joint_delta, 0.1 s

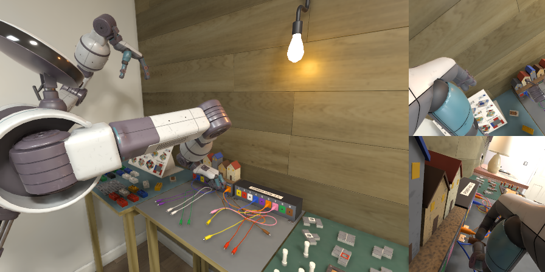R joints 123 11 -128 88 -106 102 -7, 773 -122 42, 29 -27 -92, -5 -96 27, 0, tips 24 45 133, 27 70 135, 9 56 79. L joints 139 54 -56 111 92 -115 55, 543 251 647, 0 0 -100, -100 0 0, 119, tips 21 14 152, 30 -130 154, 6 -130 154. Torso joints 464. Base. Camera -18 -770 570, 71 67 -22, 69 -73 -2

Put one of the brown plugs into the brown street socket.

R484489497470500502507500t502508496i502492495m500499501 L501500500500501500501500
